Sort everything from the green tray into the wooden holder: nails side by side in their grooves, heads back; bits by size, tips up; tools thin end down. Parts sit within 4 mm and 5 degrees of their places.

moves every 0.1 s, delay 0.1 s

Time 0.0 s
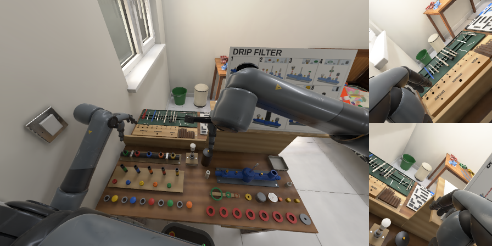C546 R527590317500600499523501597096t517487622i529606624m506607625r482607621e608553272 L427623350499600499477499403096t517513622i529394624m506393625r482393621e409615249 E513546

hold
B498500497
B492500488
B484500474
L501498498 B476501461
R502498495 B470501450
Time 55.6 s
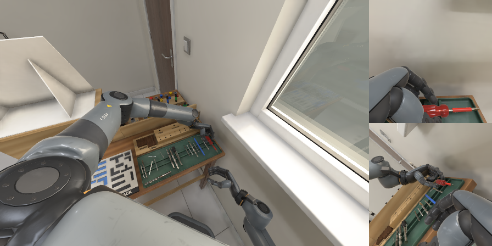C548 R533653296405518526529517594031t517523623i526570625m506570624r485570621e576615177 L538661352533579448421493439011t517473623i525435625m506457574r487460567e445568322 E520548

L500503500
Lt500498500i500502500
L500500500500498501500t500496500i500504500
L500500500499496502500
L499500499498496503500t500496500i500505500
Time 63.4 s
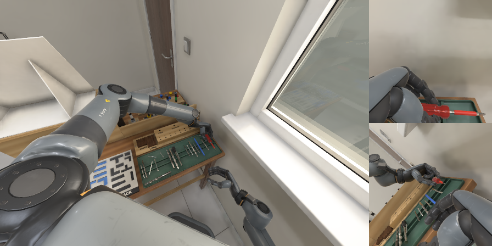C548 R533654296405518526529517594031t517523623i526570625m506570624r485570621e576615177 L537658353533579449425489435005t515469623i525440625m506456567r487459559e444561324 E520548

L487462507523516503500e488458499
R500500500 L485465506527517502500
L484470506528517501500
L483475506528518500500
L482478507529517500500
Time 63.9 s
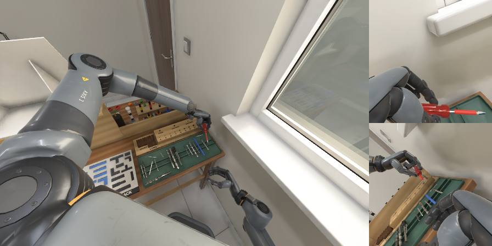C548 R533654296405517526529517594031t517523623i526570625m506570624r485570621e576615178 L529638359520596480410510458005t516469623i525440625m506456564r486458556e438540323 E520548

L481482508529516499500
L481485508528517498500
L480491509527516497500e473504491
L480495511525515497500e469516491
L482498513522514496500
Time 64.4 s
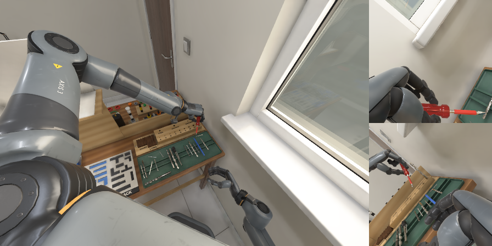C548 R533654296405517526529517594031t517523623i526570625m506570624r485570621e576615178 L520628364522595523403524494005t516469623i525440625m506456564r486458556e428530318 E520548

L484500513520513496500
L484504515519514495500
L483506520520515493500
L483509524518515493500e503520505
L484511529515514493500e508527508
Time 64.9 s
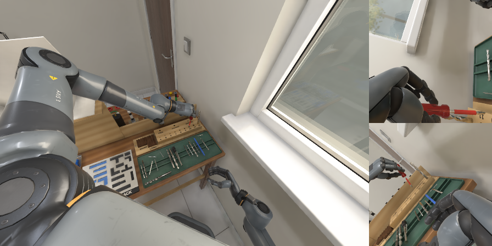C548 R533654296405518526529517594031t517523623i526570625m506570624r485570621e576615178 L510628374542574552410527534005t516469623i525440625m506456564r486458556e420537316 E520548

L488510529510510495500
L495507526505505497500
L500504519e509516505
L501501512e502512502
L500500506
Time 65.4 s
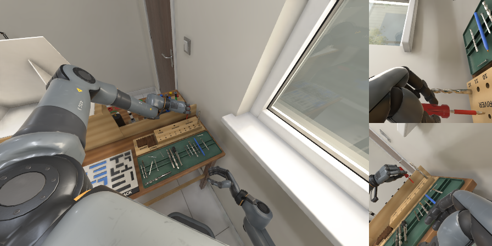C548 R533654296405518526529517594031t517523623i526570625m506570624r485570621e576615177 L506632388556562555419527552005t516469623i525440625m506456564r486458556e426548320 E520548

hold
hold
hold
hold
L500500500500500499500
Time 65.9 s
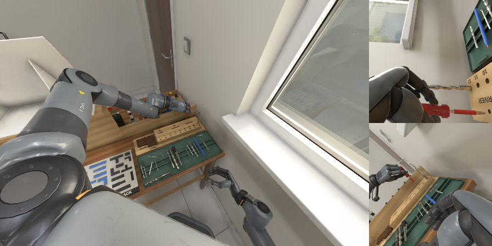C548 R533654296405518526529517594031t517523623i526570625m506570624r485570621e576615178 L506632390556562555419527552005t516469623i525440625m506456564r486458556e426550320 E520548

L499501500500500498500
L499501500501500497500
L500501501501500497500
L500502501500499497500
L500502500500500496500
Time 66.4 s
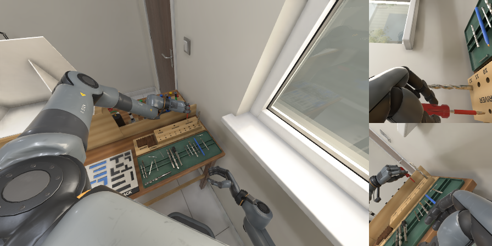C548 R533654296405518526529517594031t517523623i526570625m506570624r485570621e576615178 L506633390558559556420529552005t516469623i525440625m506456564r486458556e426552320 E520548

L500503499501500496500t504487497i499513495m500499500
L500503500501500497500
L500502500500500498500
L500502500500500498500
L500502500
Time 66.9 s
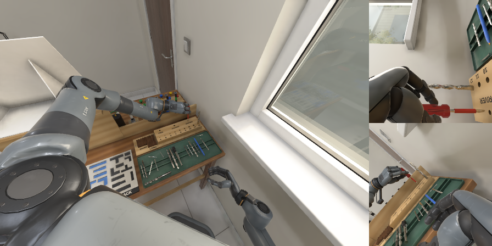C548 R533654296405518526529517594031t517523623i526570625m506570624r485570621e576615177 L506634390561555556422534552006t517470624i525440625m506455564r486458556e426555320 E520548

L500502500
L500502500
L500502500
L500502500
L500502499
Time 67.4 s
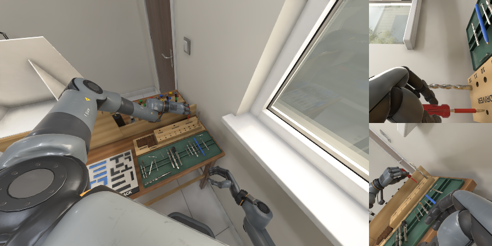C548 R533654296405518526529517594031t517523623i526570625m506570624r485570621e576615178 L506635390562555557422535552006t517470624i525440625m506455564r486458556e427557320 E520548

L500503499
L500504500
L501504500
L501504500
L500504500
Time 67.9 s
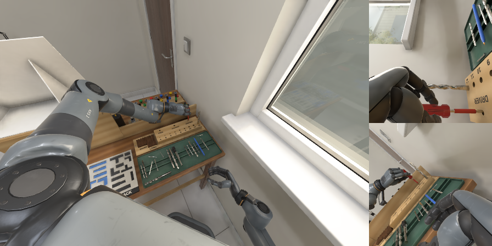C548 R533654296405518526529517594031t517523623i526570625m506570624r485570621e576615177 L506637390562555557422535552006t517470624i525440625m506455564r486458556e427558320 E520548

L500504499500500499500
L500504499
L500504499499500499500
L500505499499500499500
L500504500499500499500
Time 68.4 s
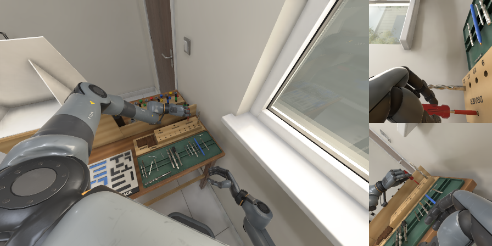C548 R533654296405518526529517594031t517523623i526570625m506570624r485570621e576615178 L506639390563554556422536552006t516470624i525440625m506455564r486458556e428560320 E520548

L501503500500500499500
L501503500500500499500
L500503500
hold
L500502499
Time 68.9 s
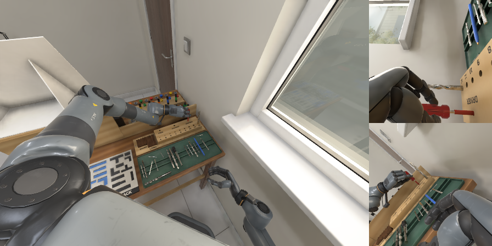C548 R533654296405518526529517594031t517523623i526570625m506570624r485570621e576615178 L506641390563553556423537552006t516470624i525440625m506455564r486458556e429562320 E520548

L500502499
L500502500
L501501500
L501501500
L500501500
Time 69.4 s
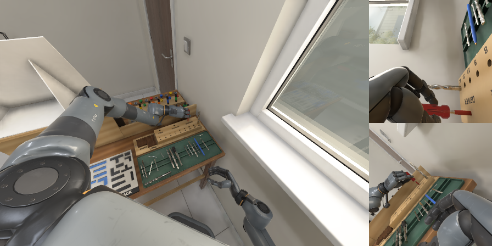C548 R533654296405518526529517594031t517523623i526570625m506570624r485570621e576615177 L506642390563553556423537552006t516470624i525440625m506455564r486458556e429563320 E520548

L500502500
hold
L500501500
L500501500
L500502499
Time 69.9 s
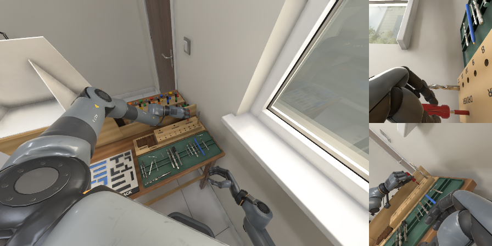C548 R533654296405518526529517594031t517523623i526570625m506570624r485570621e576615177 L506643390563553556423537552006t516470624i525440625m506455564r486458556e430564320 E520548

hold
hold
L500500500
hold
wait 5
L501500499
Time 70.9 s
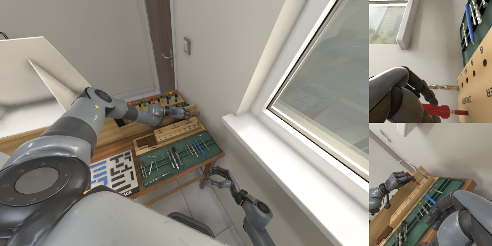C548 R533654296405518526529517594031t517523623i526570625m506570624r485570621e576615178 L506643390563553556423537552006t516470624i525440625m506455564r486458556e430564320 E520548

hold
Lt506486496i499512496
L501500499
hold
hold
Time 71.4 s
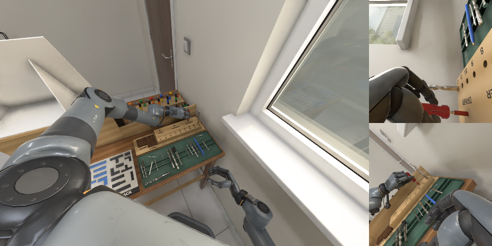C548 R533654296405518526529517594031t517523623i526570625m506570624r485570621e576615178 L506643390563553556423537552005t516469623i525440625m506455564r486458556e430564320 E520548

Lt504490497i499509496
Lt501497499i499503499
Lt500501500i500499500
Lt500501500i500499500
Lt501502500i500498500
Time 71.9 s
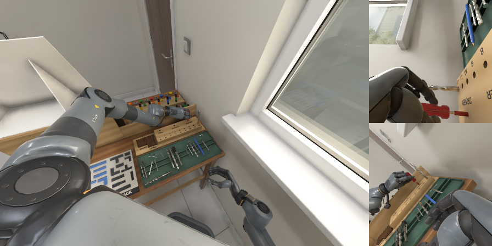C548 R533654296405518526529517594031t517523623i526570625m506570624r485570621e576615178 L506643390563553556423537552007t515471623i525439625m506455564r486458556e430564320 E520548

Lt501502500i500498500
Lt501506500i501493500m500500502r500501502
Lt501507500i501493500m500501505r500501505
Lt501504500m500502507r500501505
Lm500501508r500501506
